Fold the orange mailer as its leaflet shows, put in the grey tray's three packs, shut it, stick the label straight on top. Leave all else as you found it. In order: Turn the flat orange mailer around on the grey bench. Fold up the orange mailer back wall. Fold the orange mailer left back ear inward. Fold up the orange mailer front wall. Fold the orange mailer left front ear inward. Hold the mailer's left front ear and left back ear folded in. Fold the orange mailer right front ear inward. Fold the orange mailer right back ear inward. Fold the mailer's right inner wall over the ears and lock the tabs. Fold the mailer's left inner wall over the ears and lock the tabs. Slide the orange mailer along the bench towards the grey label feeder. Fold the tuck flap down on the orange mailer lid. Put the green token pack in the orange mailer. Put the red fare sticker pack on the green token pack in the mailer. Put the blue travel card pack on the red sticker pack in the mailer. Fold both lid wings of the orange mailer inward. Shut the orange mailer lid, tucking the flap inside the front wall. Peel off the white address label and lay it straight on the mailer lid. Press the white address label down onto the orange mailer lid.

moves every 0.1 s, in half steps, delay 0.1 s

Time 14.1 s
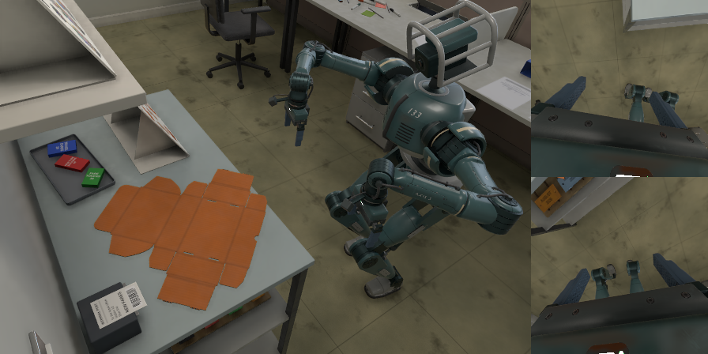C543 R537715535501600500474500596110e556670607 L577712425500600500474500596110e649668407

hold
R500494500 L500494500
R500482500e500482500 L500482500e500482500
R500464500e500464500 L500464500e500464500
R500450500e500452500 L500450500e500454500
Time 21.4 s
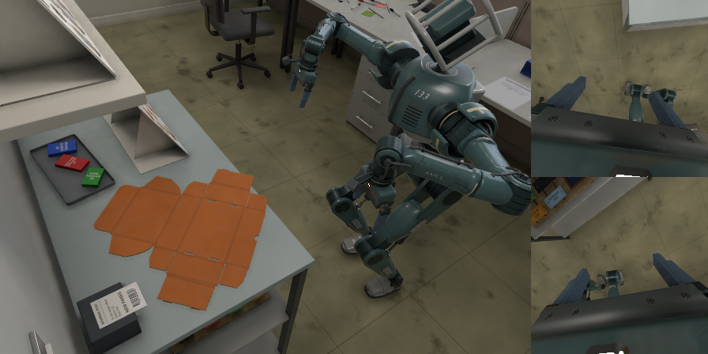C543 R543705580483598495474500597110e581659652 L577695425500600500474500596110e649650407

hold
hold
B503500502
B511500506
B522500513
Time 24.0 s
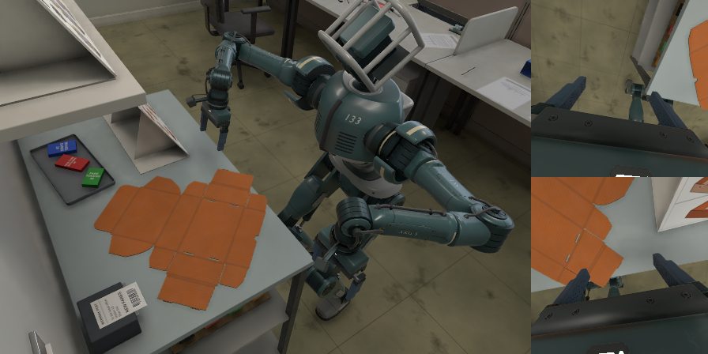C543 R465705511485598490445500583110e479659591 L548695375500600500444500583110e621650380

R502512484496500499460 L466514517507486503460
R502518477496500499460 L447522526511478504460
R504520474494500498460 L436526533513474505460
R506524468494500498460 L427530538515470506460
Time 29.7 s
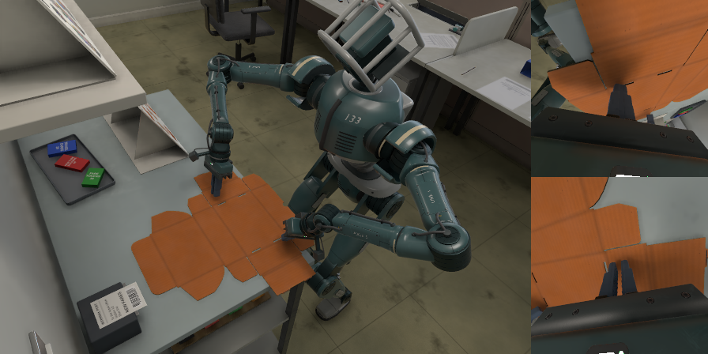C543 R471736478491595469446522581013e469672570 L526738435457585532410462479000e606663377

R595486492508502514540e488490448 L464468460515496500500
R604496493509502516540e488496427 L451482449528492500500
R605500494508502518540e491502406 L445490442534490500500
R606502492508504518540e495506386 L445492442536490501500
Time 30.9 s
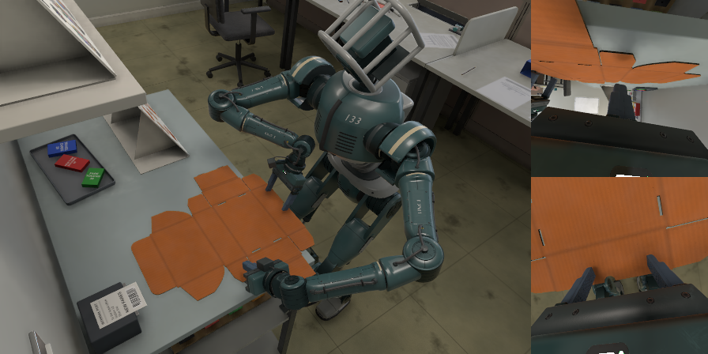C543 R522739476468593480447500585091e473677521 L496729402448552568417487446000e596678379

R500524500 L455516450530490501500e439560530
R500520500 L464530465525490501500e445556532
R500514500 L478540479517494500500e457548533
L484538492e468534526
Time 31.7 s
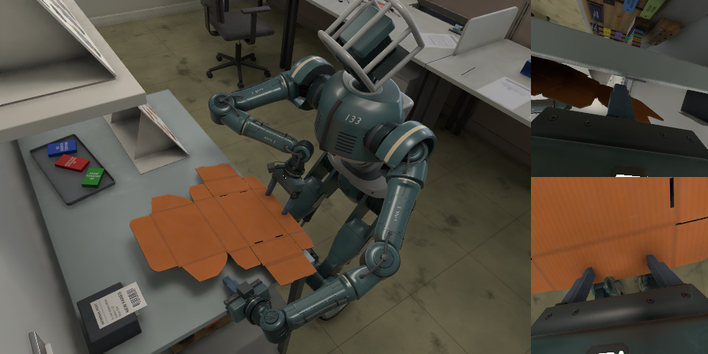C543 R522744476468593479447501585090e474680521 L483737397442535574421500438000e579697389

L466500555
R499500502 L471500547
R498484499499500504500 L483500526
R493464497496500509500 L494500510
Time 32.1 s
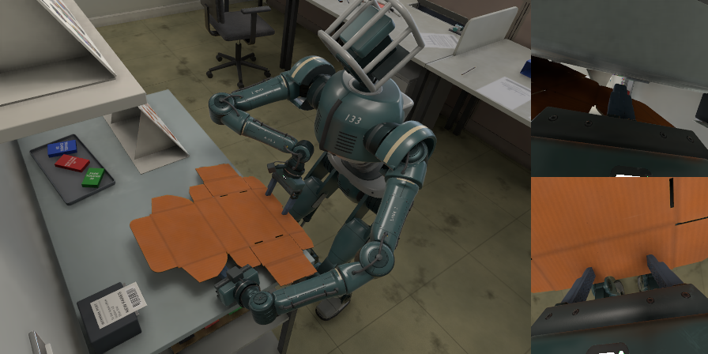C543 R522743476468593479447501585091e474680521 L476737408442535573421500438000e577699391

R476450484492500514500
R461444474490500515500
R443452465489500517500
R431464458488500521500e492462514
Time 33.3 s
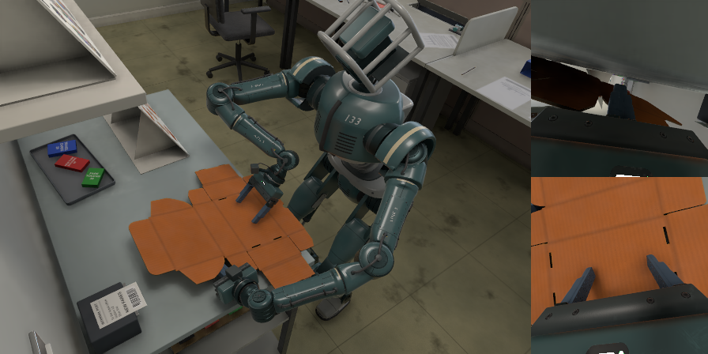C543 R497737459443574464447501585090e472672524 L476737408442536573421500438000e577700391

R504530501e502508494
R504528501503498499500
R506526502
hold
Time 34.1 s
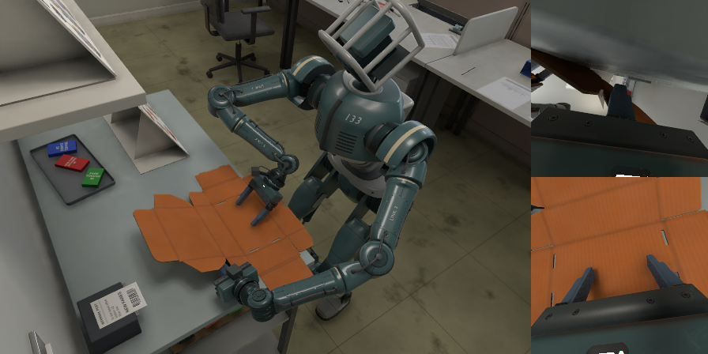C543 R496740459441572464448500585090e472674523 L476734408444536575420499440000e577699391

R506522502 L534446522501516498500
L545452528501518498500
L552460533501518498500
L556466537500518500500e538484479
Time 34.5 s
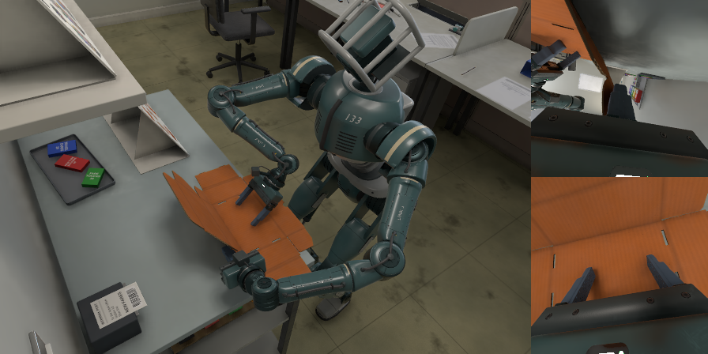C543 R496740459441572464448500585090e472674523 L484723413453536580414500449000e581694387

L557472542500516500500e542484480
L558478544500512500500
L558486544
L556498539
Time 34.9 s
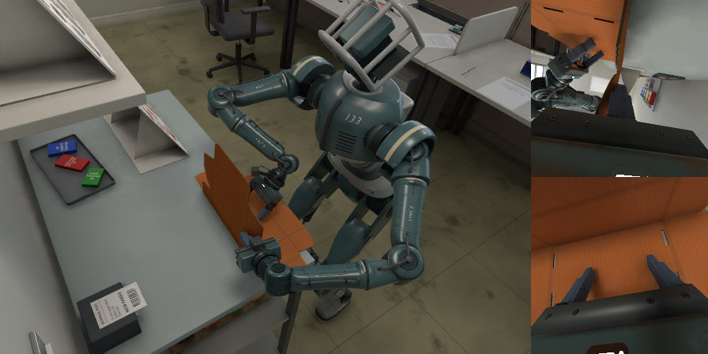C543 R496740459441572464447500585090e472674523 L497717423460536584409499458000e593691383

L549512534
L541520527
L531522521
L517516511
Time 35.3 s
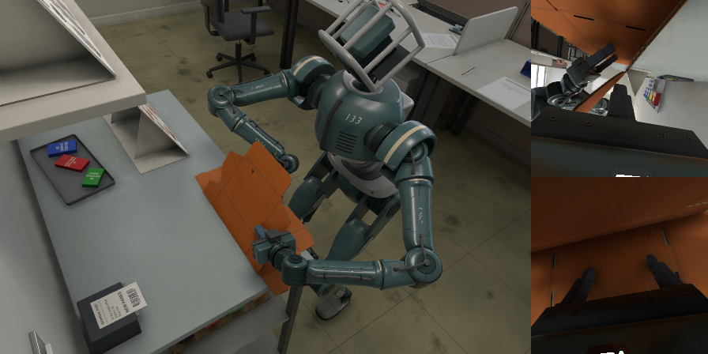C543 R496740459441572463447500585091e472674523 L505719428460536584409499458000e601692382

L504506501
L485492490501502498500
L466482478
L445482464
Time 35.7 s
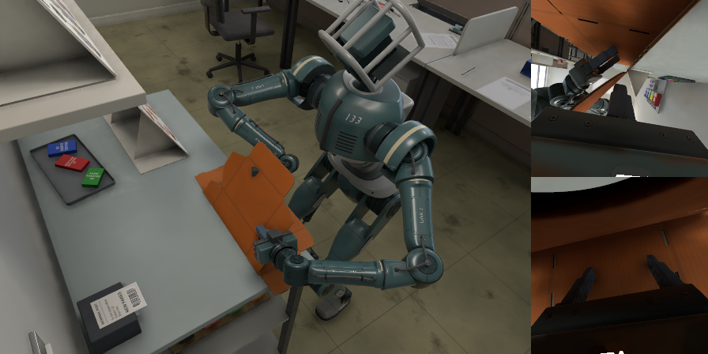C543 R496740459441572463447500585091e472674523 L505719428461536585409500458000e602692382

L435492457e436494509
L432508454500494500500e437496512
L437524452500492500500
L458542449
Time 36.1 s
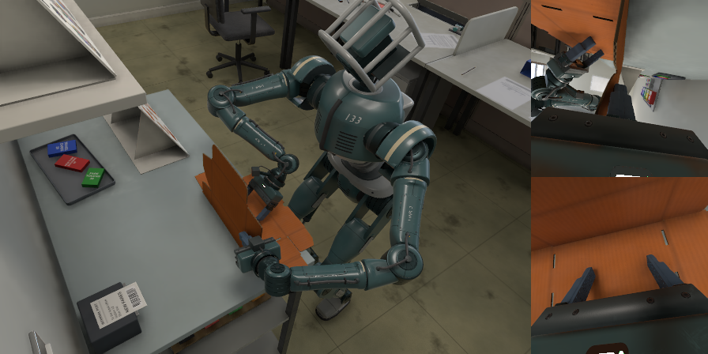C543 R496740459441572463447500585091e472674523 L491719418459536584410500456000e587692385

L477554448502500501500
L490562449
L497564452502502501500
L517562457502504501500
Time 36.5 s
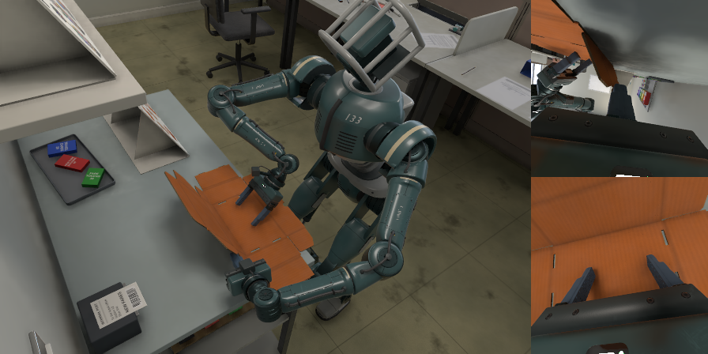C543 R496740459441572463447500585091e472674523 L488729409459535584410500456000e580695388

L535550466
L545516490500498500500
L548484514498492499500
L540468539500484500500e609490463
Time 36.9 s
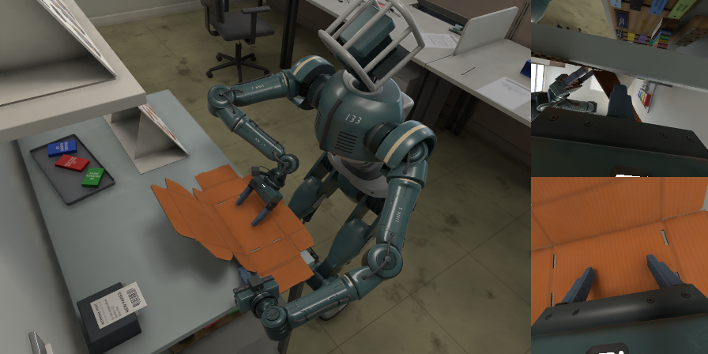C543 R496740459441572463447500585091e472674523 L496736405459534585410500457000e581698389

L531472553500476500500e606486471
L518482565501472498500
L506490573501472498500
L497498574502474501500
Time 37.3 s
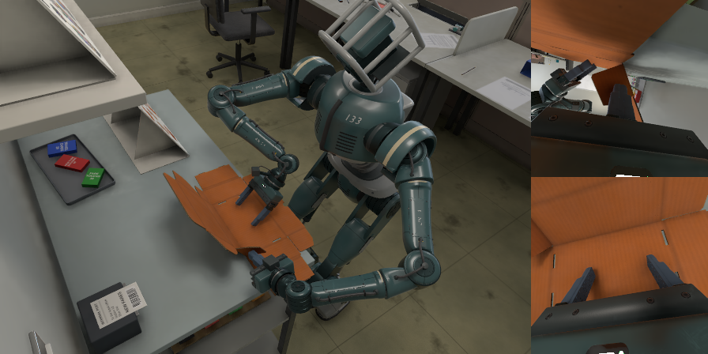C543 R496740459441572463447500585091e472674523 L501731416445535576419500441000e602696383

L489504571502476501500
L474506561502476501500
L460510549500478500500
L456520530500484500500
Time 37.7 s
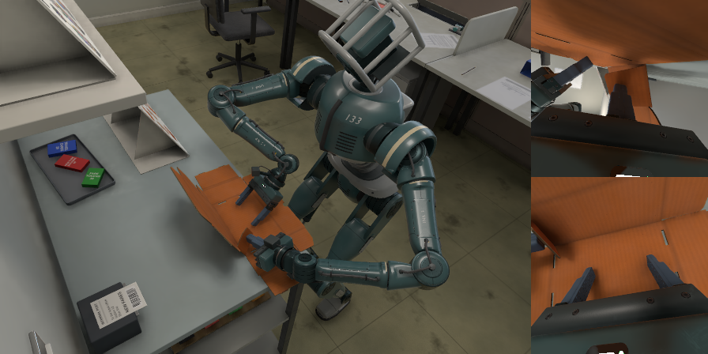C543 R496740459441572463447500585091e472674523 L498731429432534565431500428000e608697383

L460526514500492500500
L477522504
R504522501505498493500 L494508500
R504522501508502484500 L519490495500506500500
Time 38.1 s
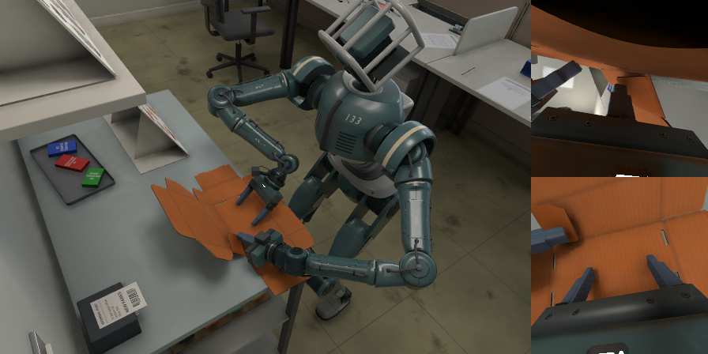C543 R496740459441572463447500585091e472674523 L491735433429534561435499424000e602700385

R504522501514504475500 L537480487500512500500
R501524503519504469500 L544484465500516500500e533484492
R499526502522504466500 L538494446501518498500e524488494
R499526502523502462500 L523498431500516500500e505494498
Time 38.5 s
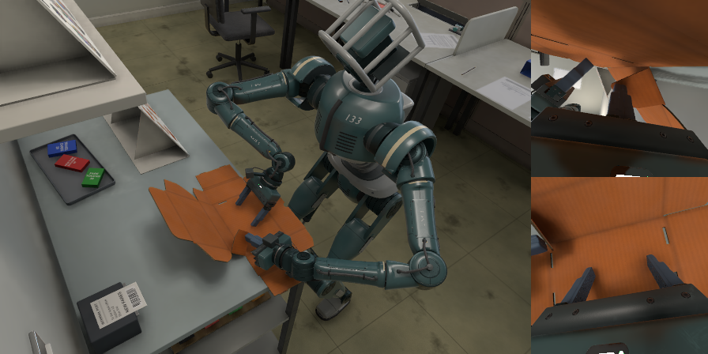C543 R497740459452583471448500585091e471673525 L499732428434534567429499430000e607697383

R499526504523502462500 L516498431502514501500e501494498
R499526504523502464500 L545490462e536486497
R499526504522502466500 L583484496502500501500e583474496
R499526504521502468500 L606486516504492506500e614468504
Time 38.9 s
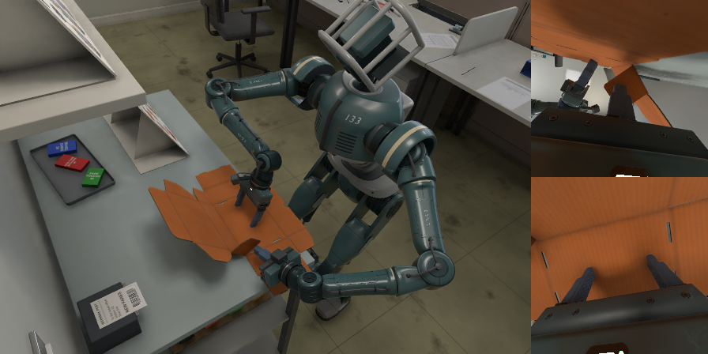C543 R496740459475595484448500586090e470671529 L507730418439534572423500436000e610695383

R499526504519502469500 L604496519509486510500e613464512
R500524504514502475500 L578502515510488508500
R500524504510502487500 L549504511507492505500
R500522504506502491500 L534504507505496504500
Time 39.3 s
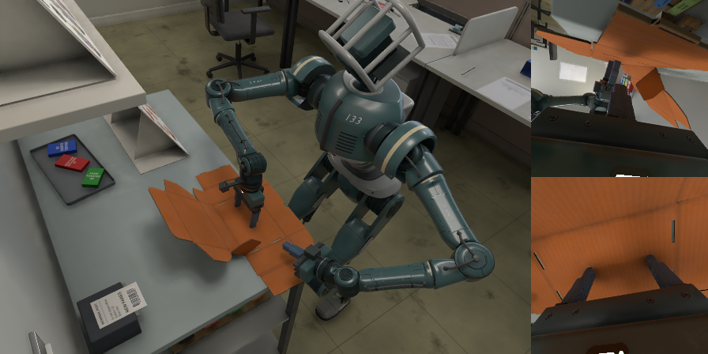C543 R496741459493600495448500586090e470672530 L526729421432527568429499430000e632688384

R500522504506502491500 L532506506505496504500
R500522504506502491500 L532506506505494504500
R500522504506502491500 L531504508505494504500
L534506507503494503500
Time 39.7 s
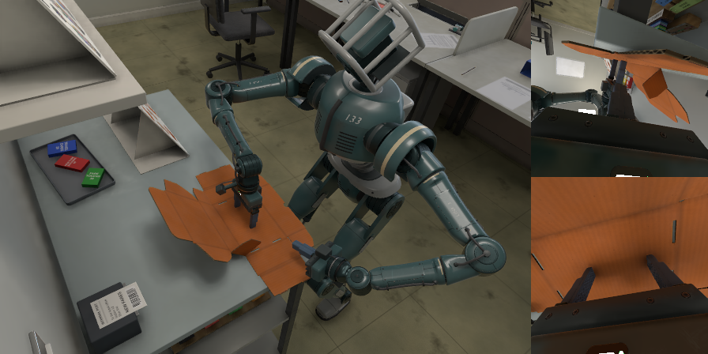C543 R496741459498600499448500586090e470673529 L533730423428523566432499427000e639685386

L534506507503496503500
L535506505503496503500
L535506505505494504500
L535506505505494504500
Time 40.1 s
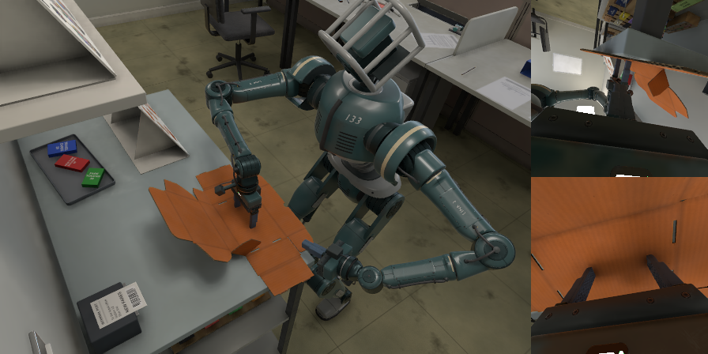C543 R496741459500600499448500586090e470673529 L541730424426519564434499425000e647685390

L534506507505494504500
L541510510504492506500
L555514513506490507500e561522563
L564518517508490507500e570532583
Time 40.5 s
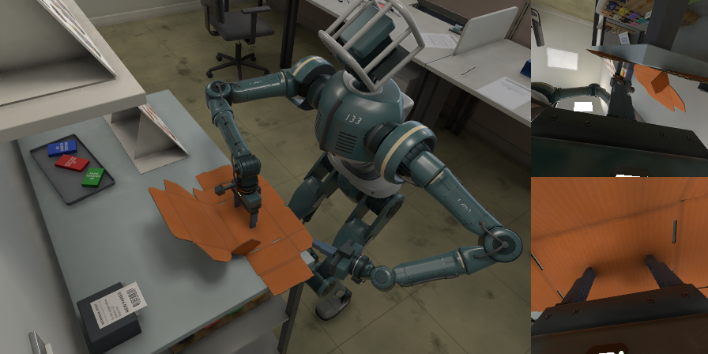C543 R496741459500600499448500586090e470673529 L549732427422514561439498421000e656687397

L550540522508488507500e556560597
L520572531507486509500e529596606
L483582545506490507500e496616599
L453574555e470610576
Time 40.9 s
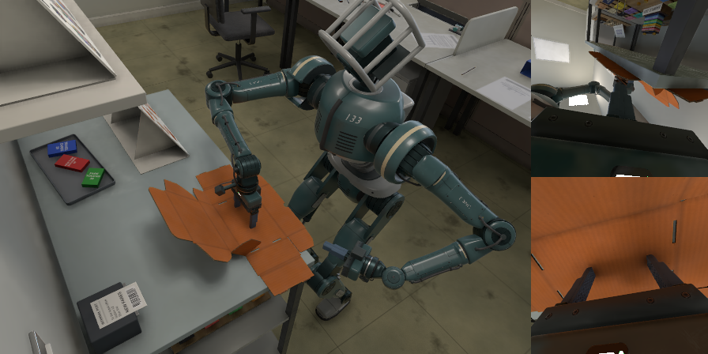C543 R496741459500600499448500586090e470673529 L557742432416506554446499416000e667699417

L437546557
L432516553501500498500
L439496545
L447492537
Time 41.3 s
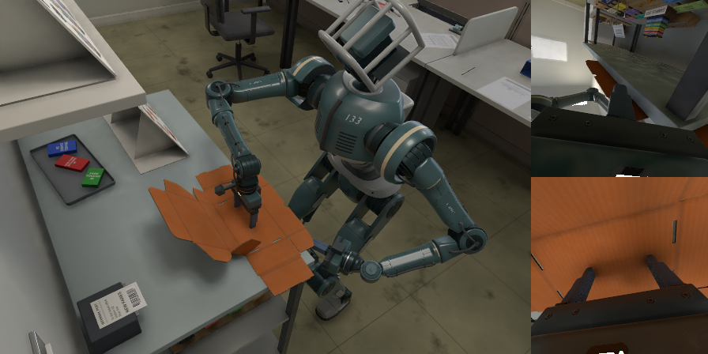C543 R496741459500600499448500586090e470673529 L543749445416505554446500416000e658719427

L465494525
hold
L497500501
hold
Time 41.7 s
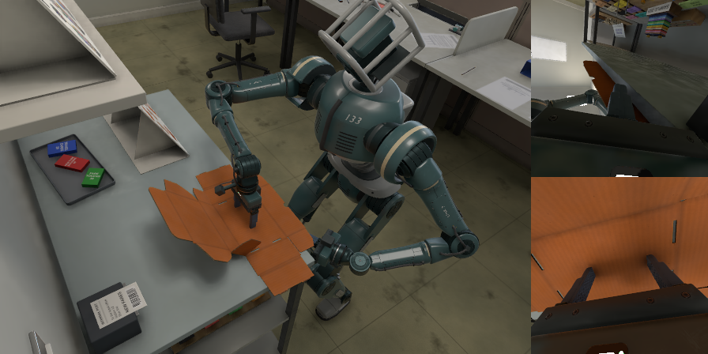C543 R496741459500600499448500586090e470673529 L538749449416505554446500416000e655721426

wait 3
L498502499
hold
hold
L500500500
L503488503
L505474509
L506462511494500489500
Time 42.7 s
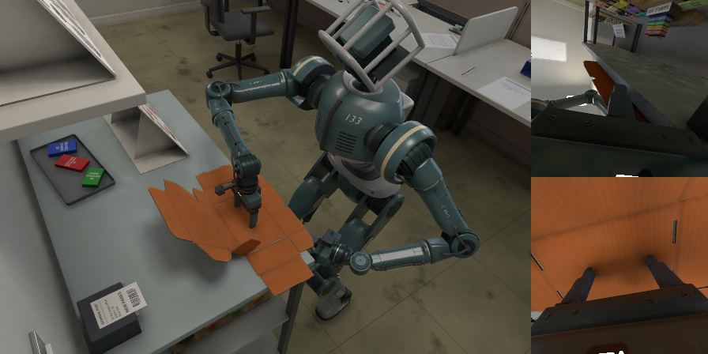C543 R496741459500600499448500586090e470673529 L539748449416505553446500416000e656721425

L503452510486500480500
L492446503486502480500
L478442496491502486500
L465448484497502492500
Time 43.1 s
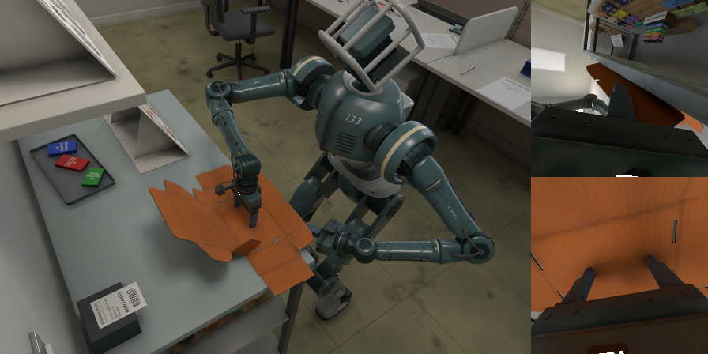C543 R497741459500600499448500585090e470673529 L539738450417520552447500415000e654705405

L455456478
L449464476
L447470475
L447480475
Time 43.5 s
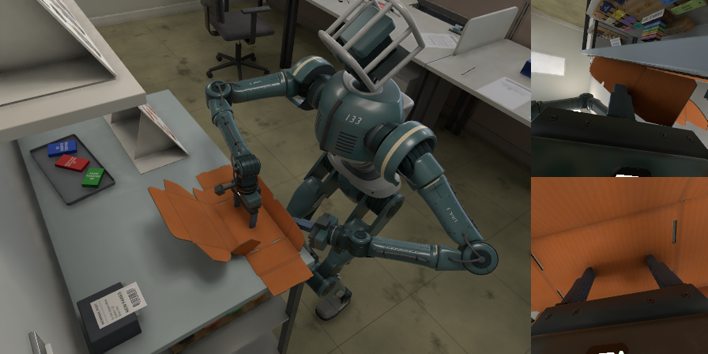C543 R496741459500600499449500586090e470673529 L530730445418523553446500416000e644701396

L449490476
L457502479
L464512482
L479514488
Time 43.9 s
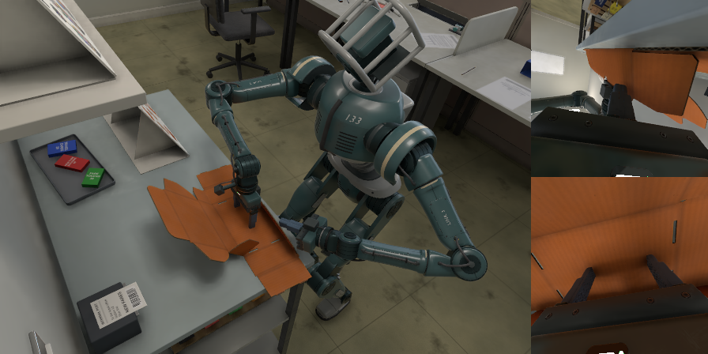C543 R496741459499600499450500586090e470673529 L522728441418522553446500416000e638704394

L493506495
L516496508
L540492520
L559510530
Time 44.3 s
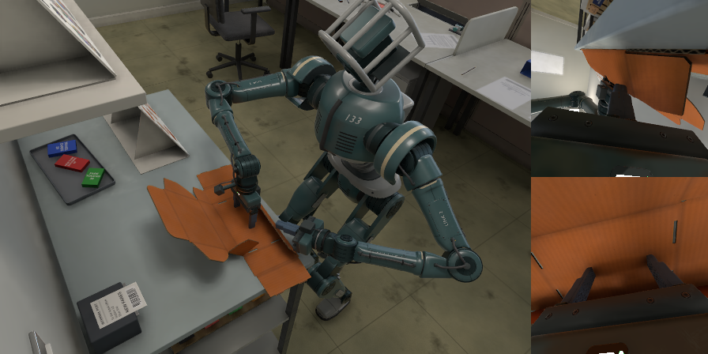C543 R496741459499600499450500586090e470673529 L522727442418522553446500416000e640703394

L569532527499500497500
L568540497496500494500
L561536464492500488500
L555532442491500486500
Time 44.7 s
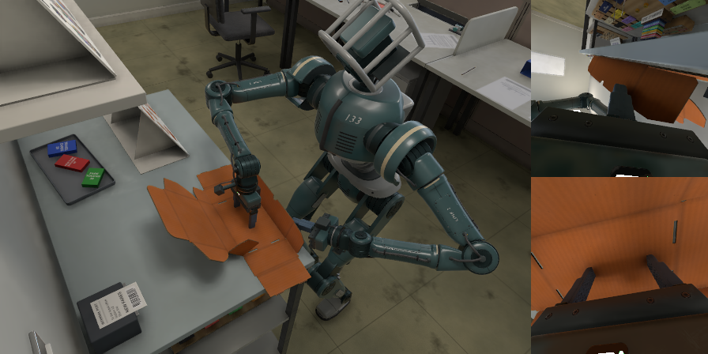C543 R496741459499600499450500586090e470673529 L534732445418524552446500416000e650700399

L543526440492502486500
L507506449495508491500
L470484462497514497500
L451476477498524499500e446534474
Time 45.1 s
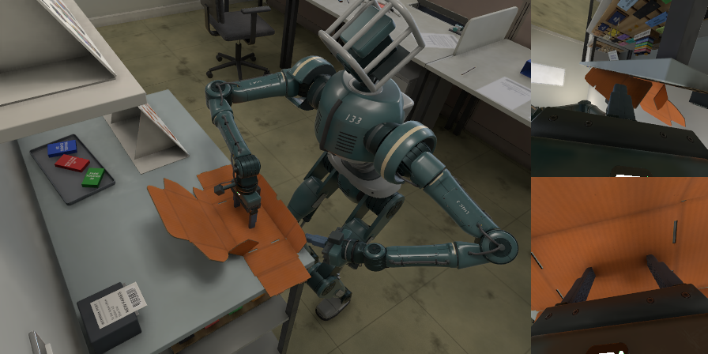C543 R496741459499600499450500586090e470673529 L542736434422533552444500417000e655691398

L452482490498532499500e437560486
L450488502500538500500e424574492
L447492509500538500500e409572492
L445498515500538500500e397566494
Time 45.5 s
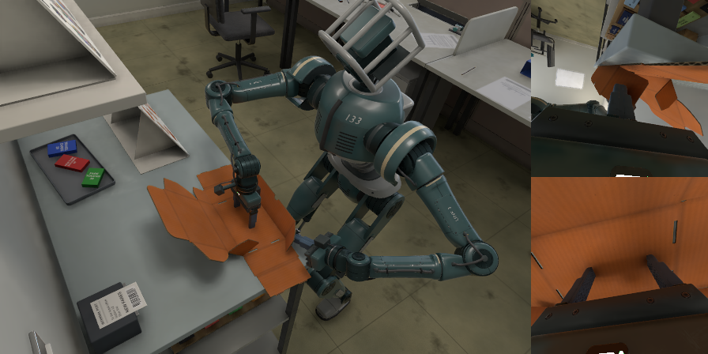C543 R496741459499600499450500586090e470673529 L532732431435534568428500431000e642701394

L446500522498538499500e391556498
L451502532498540499500e392544503
L459506540500540500500e397532505
L474508546500538500500
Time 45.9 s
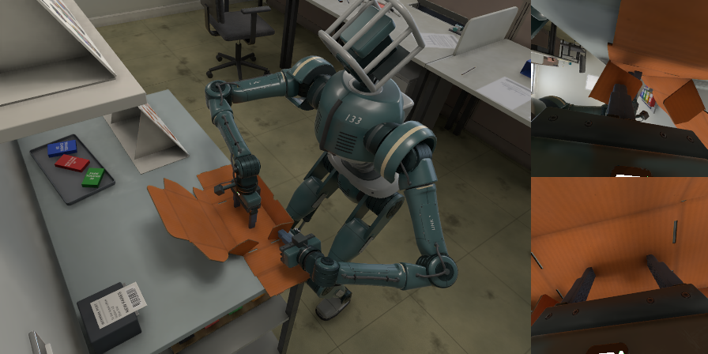C543 R496741459499600499450500586090e470673529 L522732436457534583411500454000e620713394

L487508551500536500500
L500514549499526502500
L509520542500516500500
L511518526
